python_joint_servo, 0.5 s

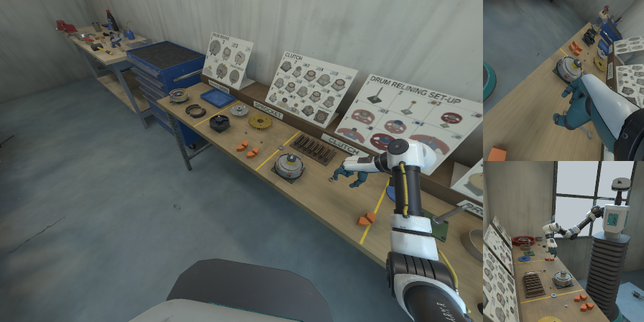R joints 29 30 88 62 -97 -54, 507 -327 122, 0 -1 -100, 46 89 -1, 26, tips 15 18 124, 15 75 125, 7 44 74, -10 40 66, -21 39 59. Torso joints 428. Base. Camera 71 7 678, 65 10 -75, 15 -99 0
arm.servo_j([0.506, 0.529, 1.535, 1.084, -1.697, -0.940])
arm.gripper.move(0.026)
arm.move_thumb(0.015, 0.018, 0.124)
arm.move_index(0.015, 0.075, 0.125)
arm.move_middle(0.007, 0.044, 0.074)
arm.move_ring(-0.010, 0.040, 0.066)
arm.move_little(-0.021, 0.039, 0.059)
torso.move(0.428)
base.move(0.000, 0.000, 0.000)

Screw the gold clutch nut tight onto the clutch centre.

arm.servo_j([0.368, 0.843, 1.444, 1.438, -1.661, -1.233])
arm.gripper.move(0.028)
arm.move_index(0.015, 0.077, 0.125)
arm.move_little(-0.022, 0.039, 0.059)
